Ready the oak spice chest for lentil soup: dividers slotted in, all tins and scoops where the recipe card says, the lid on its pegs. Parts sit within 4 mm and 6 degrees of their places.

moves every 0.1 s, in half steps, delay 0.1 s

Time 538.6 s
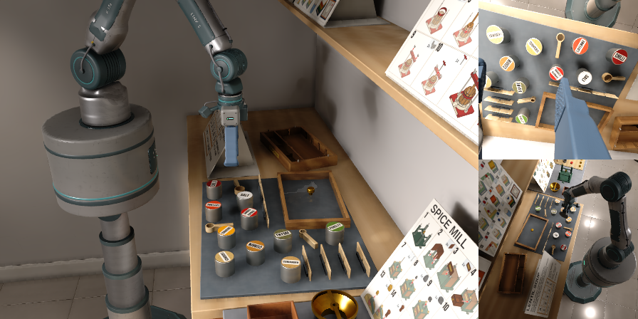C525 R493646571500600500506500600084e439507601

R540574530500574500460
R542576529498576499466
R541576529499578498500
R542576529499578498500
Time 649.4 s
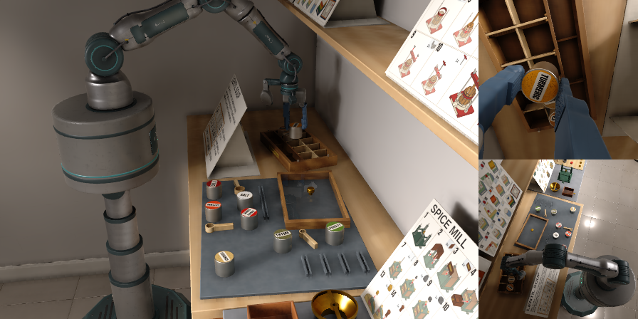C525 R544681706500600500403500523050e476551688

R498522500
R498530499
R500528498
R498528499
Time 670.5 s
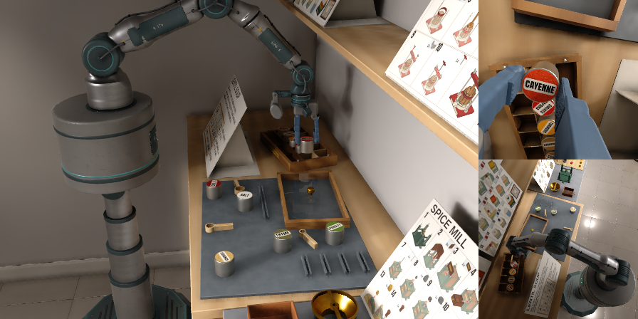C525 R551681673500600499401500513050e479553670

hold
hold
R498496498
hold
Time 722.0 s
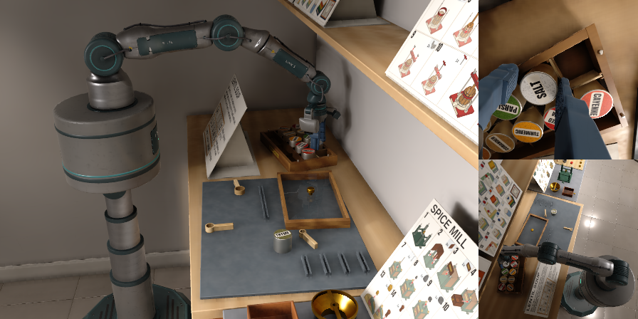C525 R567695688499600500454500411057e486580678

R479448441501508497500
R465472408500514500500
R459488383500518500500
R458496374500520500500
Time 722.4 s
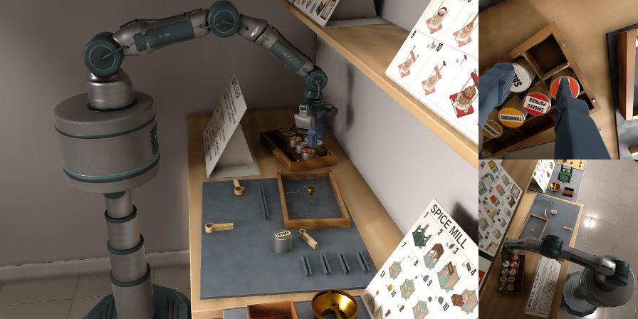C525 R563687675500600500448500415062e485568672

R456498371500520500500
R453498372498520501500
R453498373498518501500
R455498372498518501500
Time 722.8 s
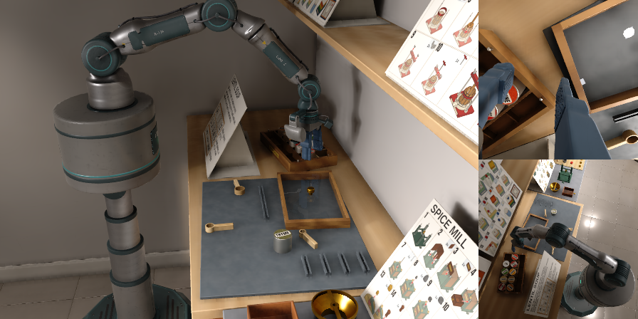C525 R554688648500600500437500423062e483560657

R455498373500520500500
R455498373500520500500
R455498374499520501500
R456498375497520500500
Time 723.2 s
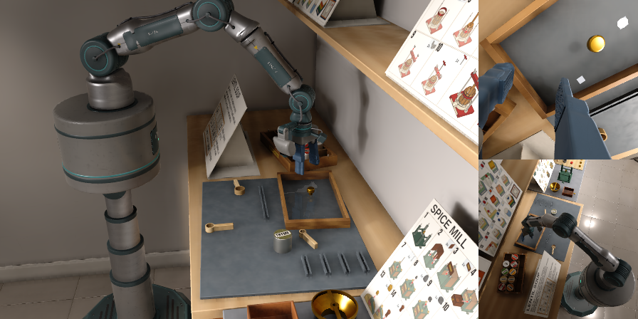C525 R545688622500600501427501432062e479557642

R456498375497520500500
R455498375499520502500
R455498375499518502500
R456498373498518499500
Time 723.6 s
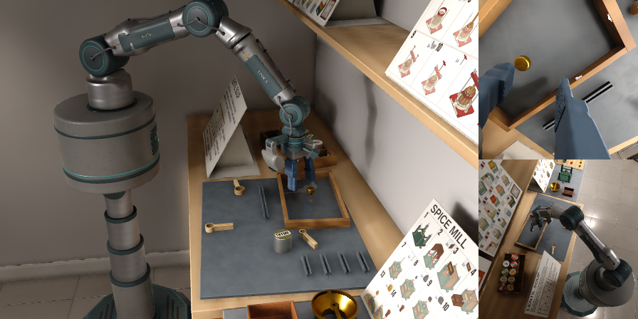C525 R537688596500600501418500443062e474558627

R454498374498520499500
R456498374498520499500
R456498376497520501500
R457498376497520501500
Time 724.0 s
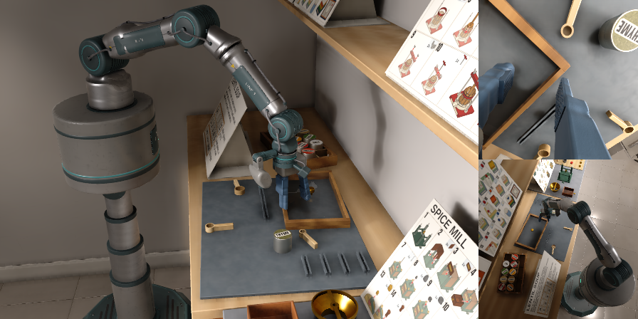C525 R528688569500600501411501455062e467562612

R456500379500520500500
R459498384500518500500
R466498407498514499500
R476496438498510499500
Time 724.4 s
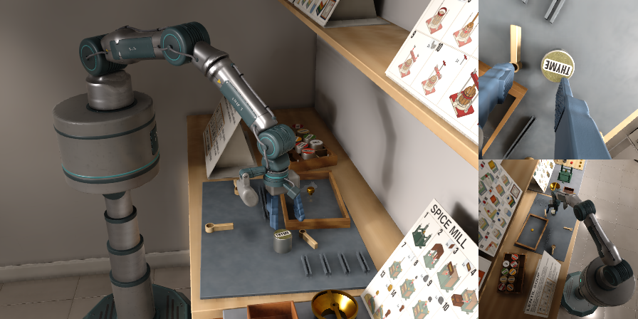C525 R520689545500600501405500467062e461571599

R486496472
hold
R497498501
hold
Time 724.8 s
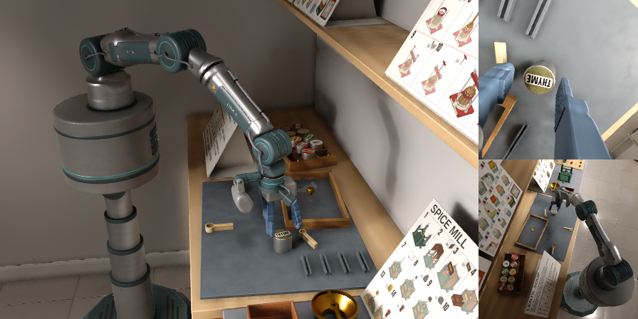C525 R518689539500600501405500470062e458575596

hold
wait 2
R496496505
R498496506
hold
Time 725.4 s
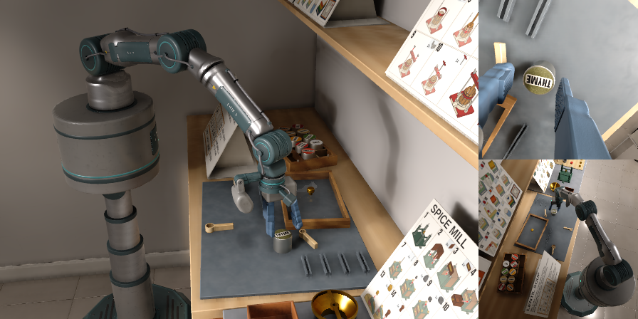C525 R518689539500600500405500470062e458575596

hold
hold
R497504503
R499512502
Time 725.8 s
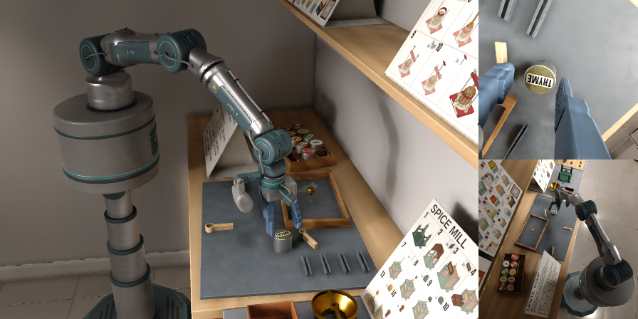C525 R518689539500600500405500470062e458574596

R501520503
R501524503
R501522504
R499516504498500499460
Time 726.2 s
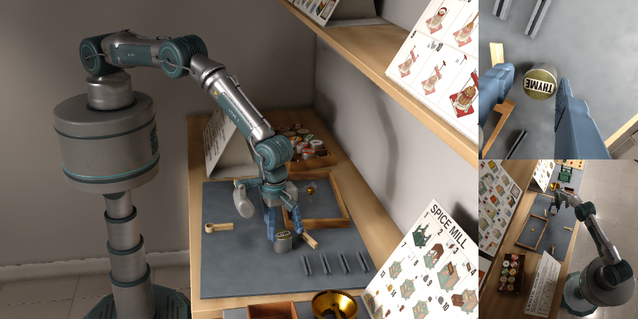C525 R518694539500600500405500470062e459578596

R501506503498500499460
R499502504500500500460
R499498504500500500460
R497498503500500500490
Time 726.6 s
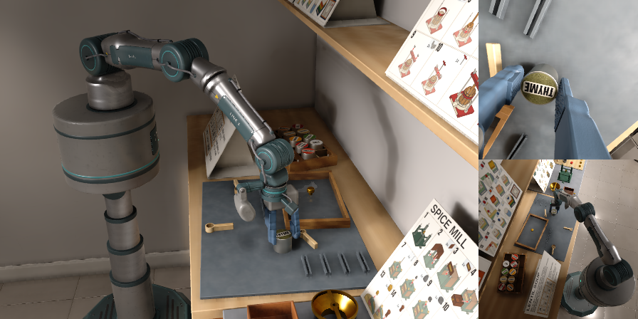C525 R519696539500600500405500470050e459581596

R497498503500500500490
R497498501500500500490
hold
hold
hold
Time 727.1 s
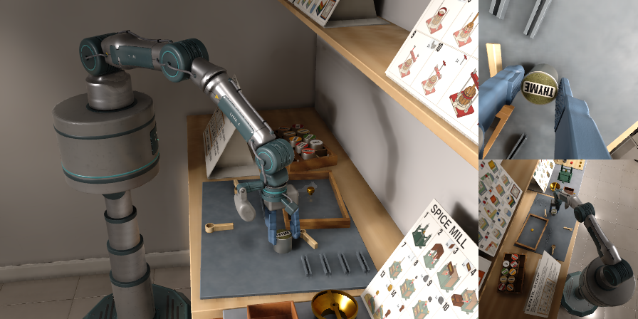C525 R519696539500600500405500470050e459581596

hold
R498470506
R502440515500498500500
R515414545500492500500
R525418579500486500500
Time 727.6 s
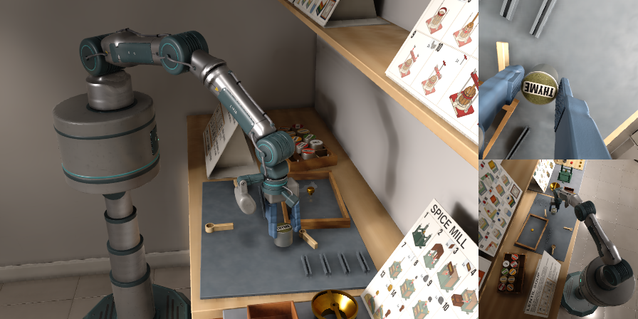C525 R520689541500600500405500469050e459576596

R539444610500482500500
R546476625500480500500
R548496632502480501500
R549498631502478501500
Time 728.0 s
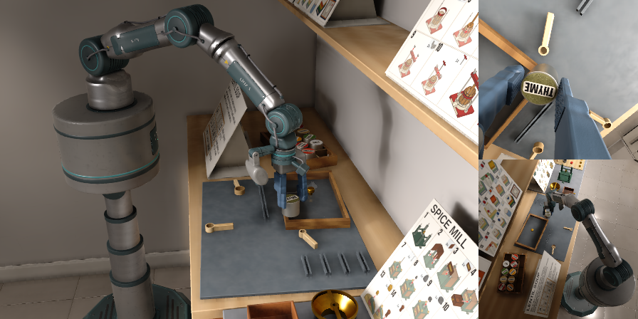C525 R528680563500600499410500457050e464560607

R547496630502478501500
R548496630501478498500
R547496633501478498500
R547498633501478498500
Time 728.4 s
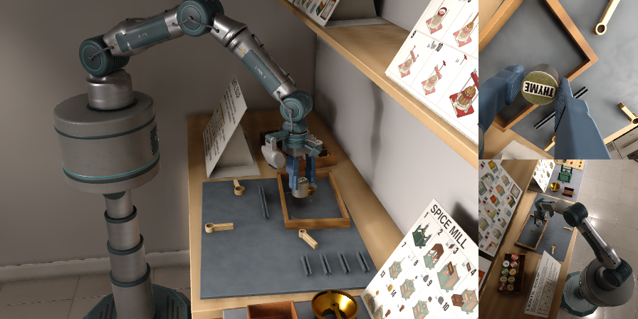C525 R539680589500600499417500444050e470556621

R549498632500478500500
R549498631502480501500
R548498631503480500500
R548498629501478499500
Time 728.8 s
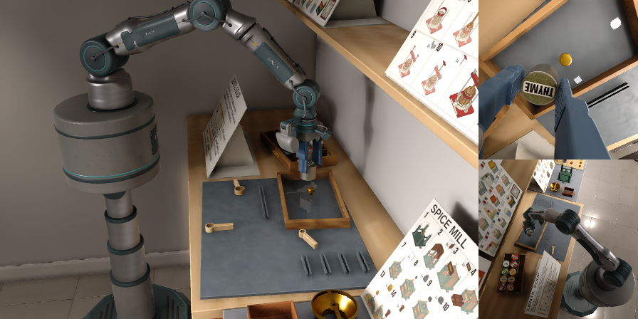C525 R549680616499600499426499432050e477556636

R547498631501478499500
R548498631501478499500
R549498630501478499500
R548500631502478499500
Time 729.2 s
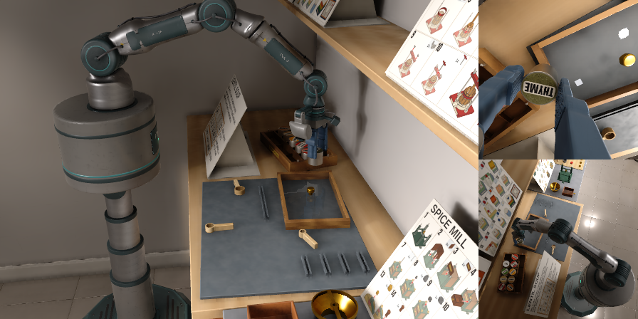C525 R559680643500600500438500421050e481559651

R548498629502478499500
R544498623502480499500
R534498597502484499500
R524498567501490497500
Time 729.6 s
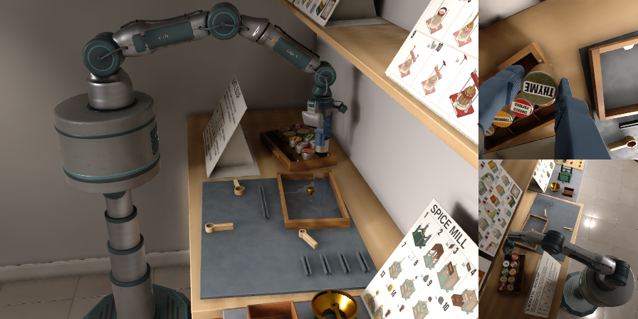C525 R569681668500600500450500413050e485568665

R511496533501494497500
R501496511
hold
hold
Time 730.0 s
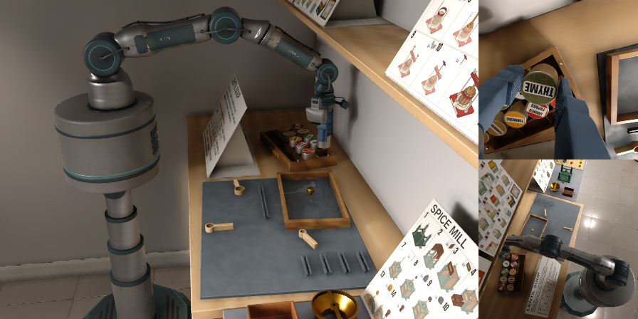C525 R572681675501600500454500411050e486573670

hold
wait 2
R496498497
hold
hold
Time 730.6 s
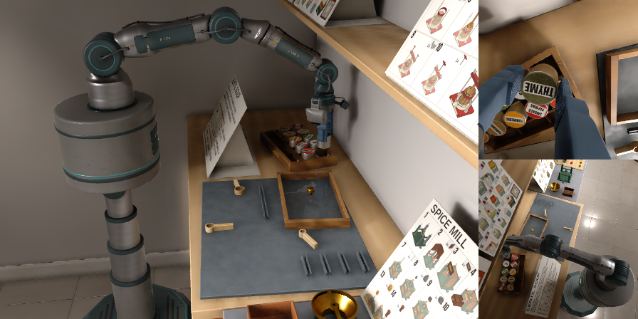C525 R572681674500600500454500411050e486573670

hold
R496508500
R496520500
R496528500
R498526501500500500500
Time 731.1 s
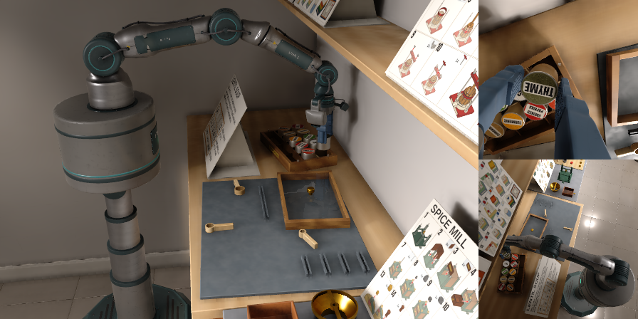C525 R572683674500600500454500411050e486574670

R496528502
R496528500
R496530500
R498526501
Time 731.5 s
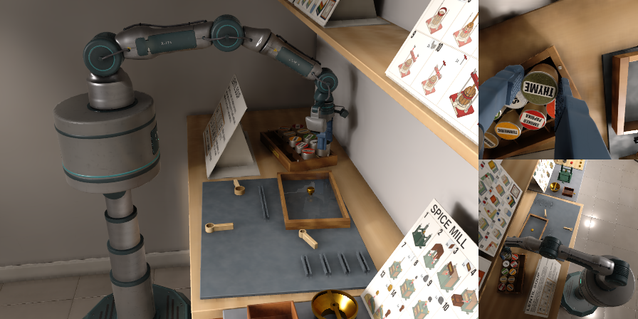C525 R572690674500600500454500411050e487580670

R496522502
R496514500
R496504500
hold
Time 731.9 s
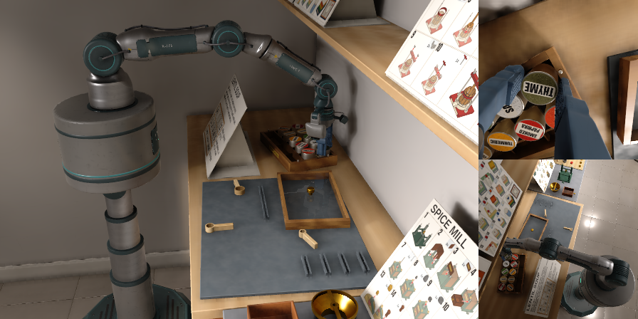C525 R572695674500600500454500411050e488584670

hold
hold
R497498499500500500510
R497498499500500500507
hold
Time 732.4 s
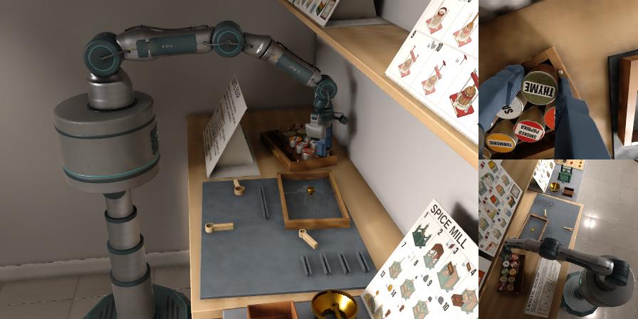C525 R572695674500600500454500411050e488584670

R496496500
hold
hold
hold
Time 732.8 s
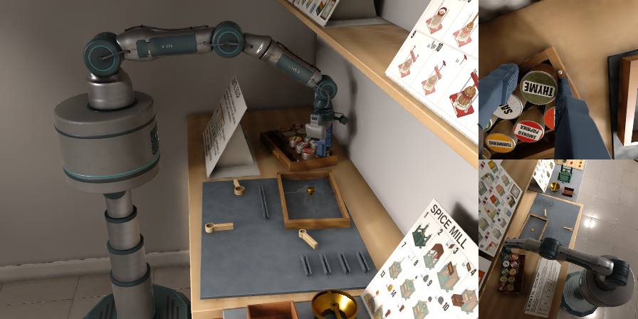C525 R572695674500600500454500411057e488584670

R497470499
R493444495500502500467
R473428483500508500500
R446440465502516504500
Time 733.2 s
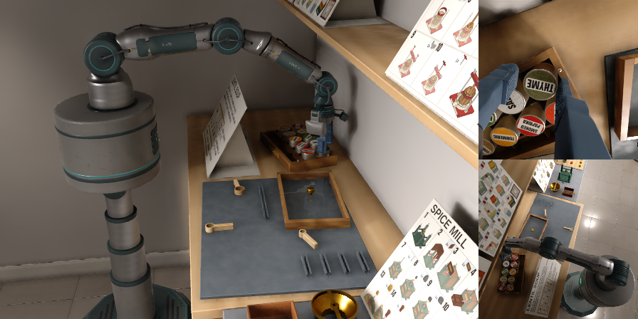C525 R572690674500600500453500412057e487579670

R421464448503524505500
R401492435503530505500
R390508429503534505500
R388508426504536505500
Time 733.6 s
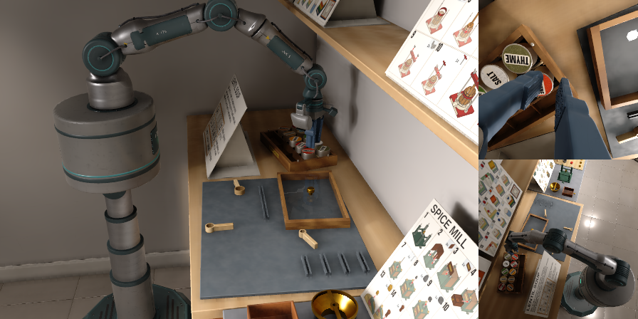C525 R557683664498600502440500420024e483560664

R387508428504536507500
R387508429504536507500
R388508430505536507500
R386506432505536504500
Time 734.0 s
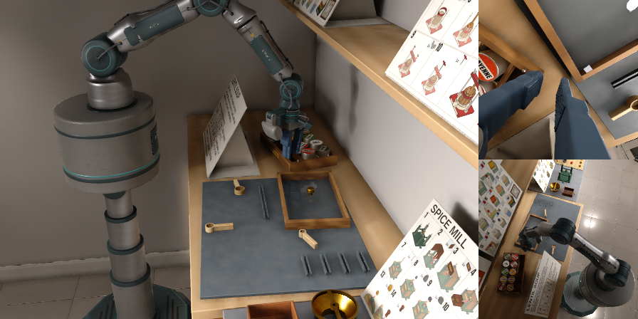C525 R535685649496600506422501438024e477547653

R380506441505536503500
R376506451504536505500
R375504467504534505500
R381502483505532504500
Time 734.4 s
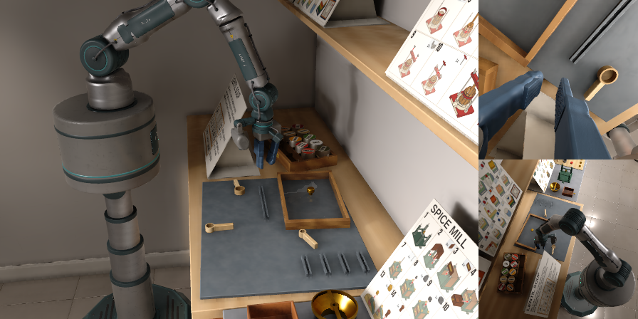C525 R511687637496599511408501460024e470539642

R404500495503524503500
R431500500503516503500
R464500503501508502500
hold
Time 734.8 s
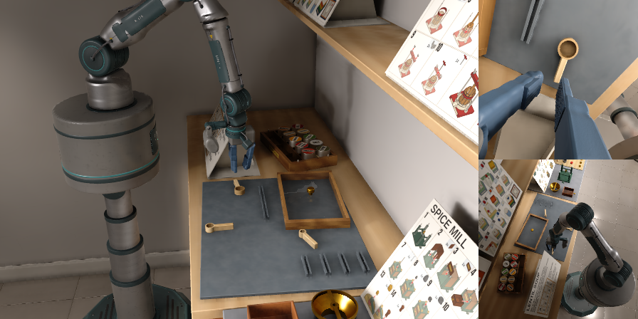C525 R492688634497599514403501477024e464534636

hold
hold
R498496502
hold
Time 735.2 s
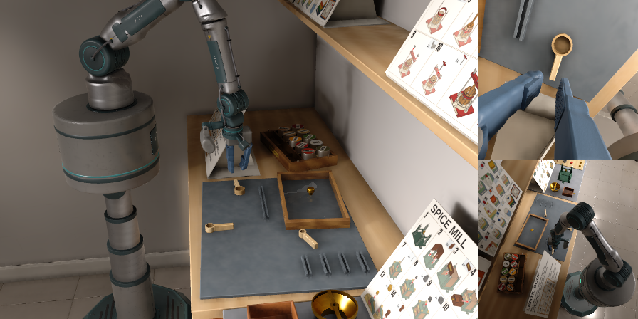C525 R490688634497599515402500478024e464534635

hold
R499498504
hold
hold
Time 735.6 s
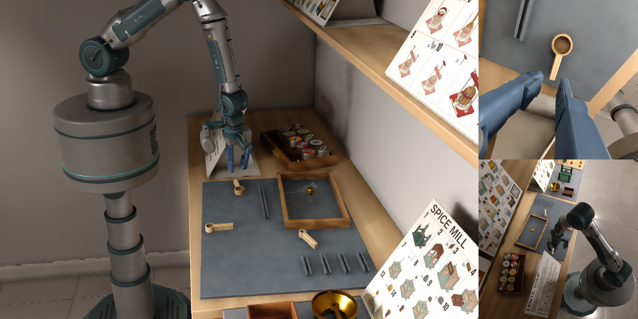C525 R490688634496599515402500478024e464534635

hold
R496514501
R496532501500498500500
R496544501
R498544502
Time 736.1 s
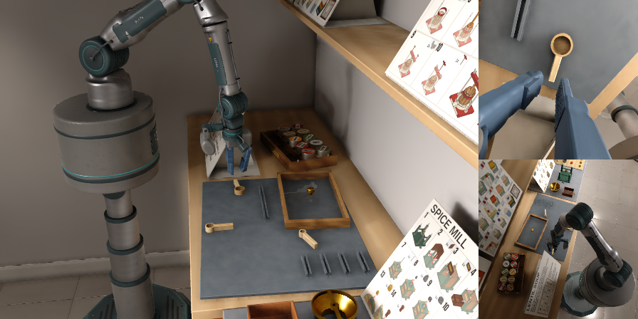C525 R490691634496599515402500478024e466536635

R500542502
R502536502
R502526502
R500516502
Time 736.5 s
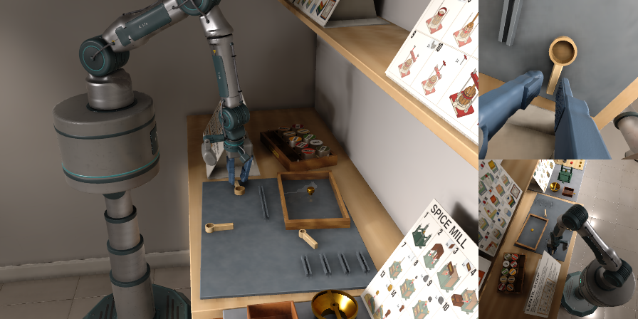C525 R490700634496599515403499477024e470544633

R500506502
hold
hold
R498498502500500498476
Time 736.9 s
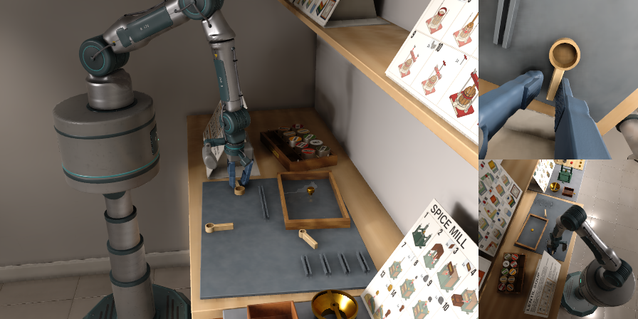C525 R491703634496599515403500477024e471546633

hold
hold
R500498502
hold
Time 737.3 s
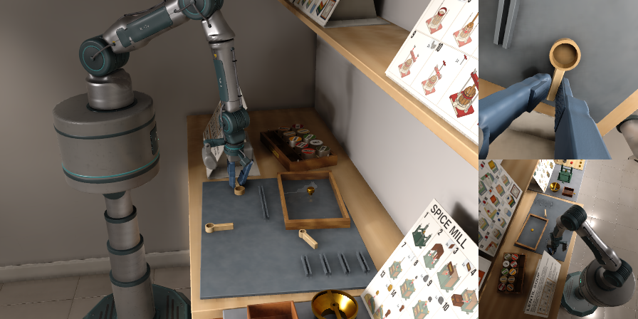C525 R491703634497599515403500477011e471546633

hold
hold
hold
R498476502500500500500
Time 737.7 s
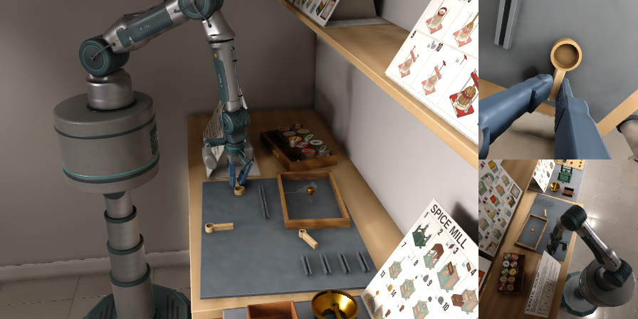C525 R491703634497599515403500477010e471546633

R498450500500504500500
R498424489500520502500
R496418479500538502500
R500442465500554502500
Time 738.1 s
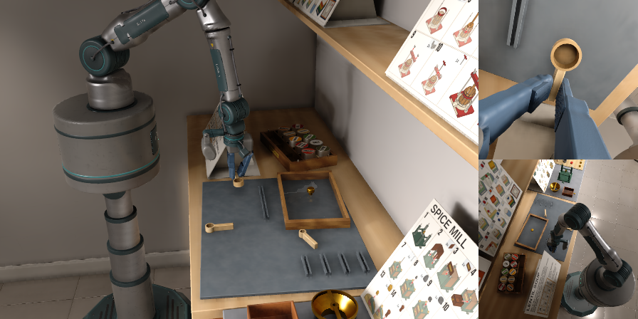C525 R491692633498599515401500486010e467539634

R500474460500564504500
R502498458500568504500
R502502457500568502500
R500502461501566502500
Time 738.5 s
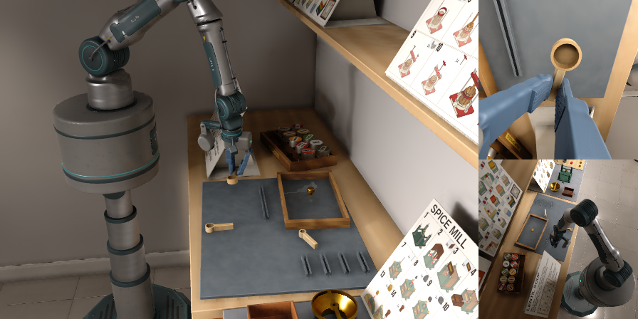C525 R492687624502599515405498531010e461533629

R498500462501560502500
R498500471501546502500
R499500481500532500500
R500498490498518501500
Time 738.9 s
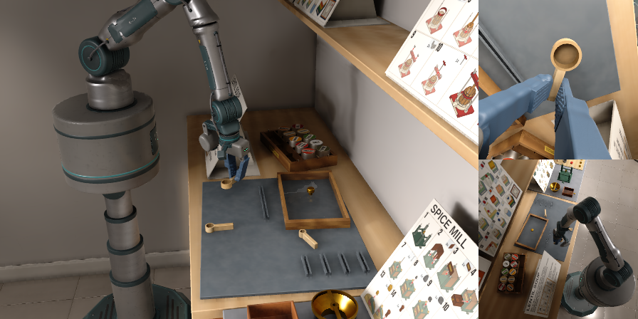C525 R492688617507599514423496564010e459534624

hold
hold
R497498503
R497500503500500497500
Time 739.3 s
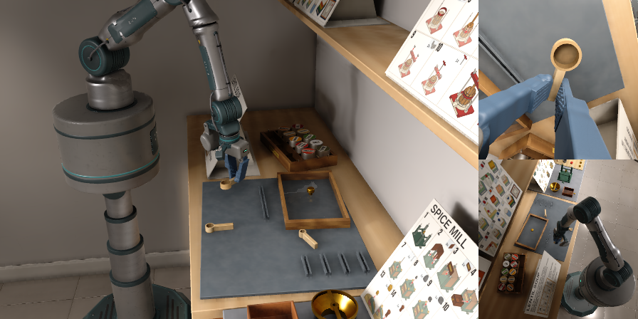C525 R492688616507599513427496568010e459534624

R498518504497498494500
R498536504494498494500
R497546503
R497544503
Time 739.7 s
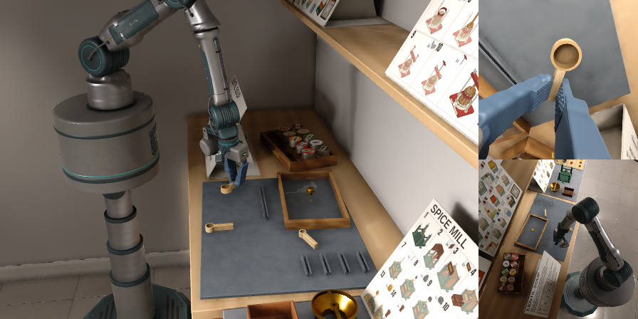C525 R492693616509599511426499568010e461537623

R496540501
R499534501
R497522503
R497512503
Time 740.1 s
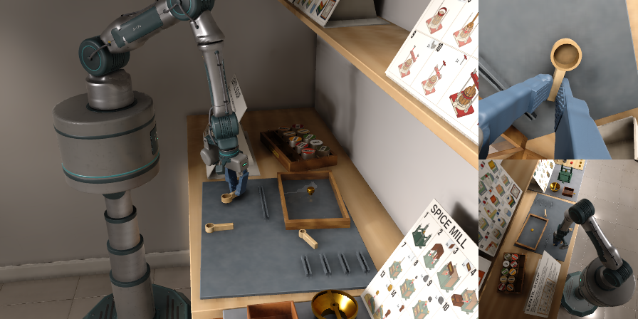C525 R492701616509599511426499568010e465545621

R497504503
hold
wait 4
R496500501
hold
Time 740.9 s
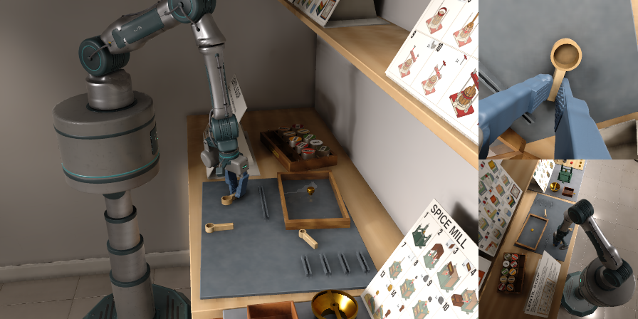C525 R492703616510599511426500568010e465546621

hold
R497498503
hold
R497498503499500499514
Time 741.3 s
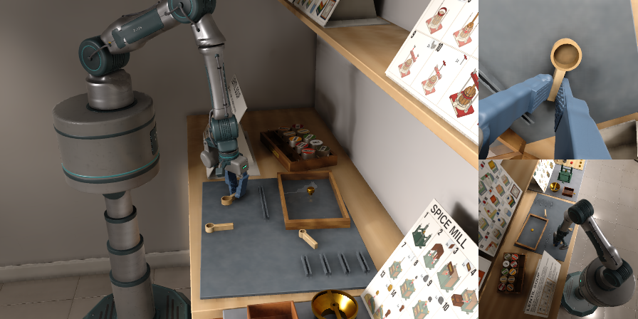C525 R492703616510599511426500568010e465546620

hold
hold
hold
hold
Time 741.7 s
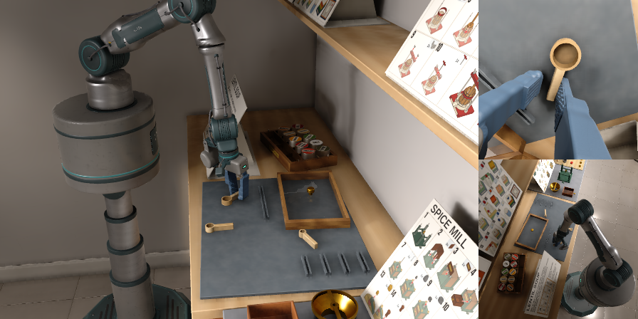C525 R492703616510599511426500568024e465546621

hold
R496476504
R494456505499500501500
R493448504494500505500
R491456505490500512500
